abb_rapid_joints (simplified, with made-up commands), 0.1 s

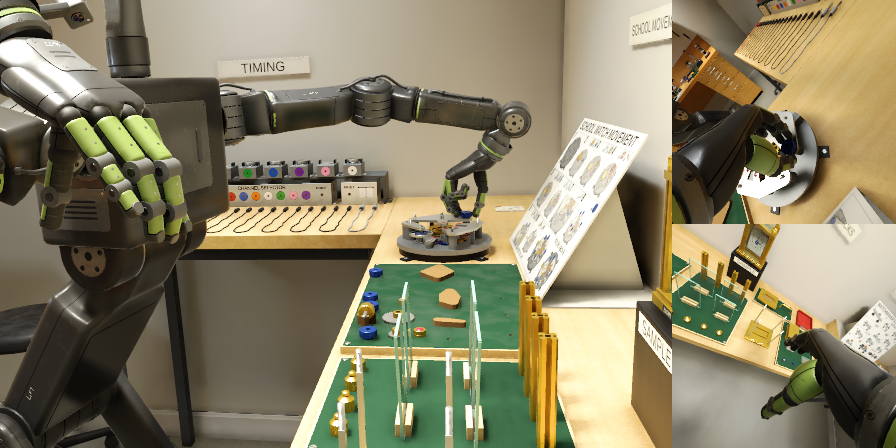R joints -16 79 59 115 86 -97 16, 350 -457 254, 0 0 -100, 100 0 0, 96, tips 15 -12 123, 21 106 124, 4 106 125, -13 107 122, -28 104 102. L joints 96 46 -115 42 99 -115 164, 459 513 66, 0 0 -100, 99 -14 0, 24, tips 15 -27 125, 24 -66 125, 6 -66 126, -10 -40 66, -21 -39 59. Torso joints 428. Base. Camera 683 -835 344, -36 91 -21, 93 35 -5
T_ROB_R: MoveAbsJ [-16.0,79.1,58.6,115.5,86.3,-97.4,16.2], v10, fine, tool0;
T_ROB_R: g_MoveTo 96.0;
T_ROB_R: Set_thumb [14.9,-12.0,123.1];
T_ROB_R: Set_index [21.1,105.6,124.2];
T_ROB_R: Set_middle [4.0,106.3,125.3];
T_ROB_R: Set_ring [-12.5,106.7,121.6];
T_ROB_R: Set_little [-28.1,104.4,102.2];
T_ROB_L: MoveAbsJ [95.8,45.9,-114.7,42.1,98.9,-115.3,164.4], v10, fine, tool0;
T_ROB_L: g_MoveTo 24.2;
T_ROB_L: Set_thumb [14.8,-26.8,124.8];
T_ROB_L: Set_index [24.1,-65.8,125.2];
T_ROB_L: Set_middle [6.5,-66.1,125.8];
T_ROB_L: Set_ring [-10.0,-39.8,65.7];
T_ROB_L: Set_little [-21.5,-39.4,59.4];
Set_torso [428.0];
Set_base [0.0,0.0,0.0];

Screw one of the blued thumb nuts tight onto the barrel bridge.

T_ROB_L: MoveAbsJ [95.6,45.9,-114.5,41.6,99.1,-115.4,164.8], v20, fine, tool0;
T_ROB_L: g_MoveTo 24.3;
T_ROB_L: Set_thumb [14.7,-26.9,124.8];
T_ROB_L: Set_index [23.9,-65.8,125.9];
T_ROB_L: Set_middle [6.5,-66.1,125.9];
T_ROB_L: Set_ring [-10.1,-40.6,64.8];
T_ROB_L: Set_little [-20.7,-39.5,58.9];
Set_base [-0.1,0.0,0.0];
